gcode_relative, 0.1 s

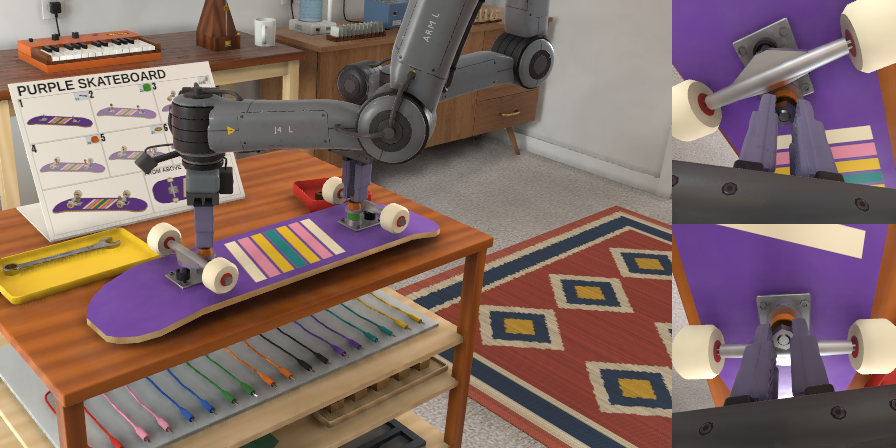R 271 -66 849, 0 0 -100, 93 -37 0, 16. L 432 222 848, 0 0 -100, 45 -89 0, 16. Base. Camera -144 1296 1411, 29 -87 -40, -94 -33 4

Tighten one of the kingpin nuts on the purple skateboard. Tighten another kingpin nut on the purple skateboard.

T1 G91 G1 X0.0 Y0.0 Z0.0 A0.0 B0.0 C-0.2 S29.2
T2 G91 G1 X0.0 Y0.0 Z0.0 A0.0 B0.0 C-0.3 S29.2
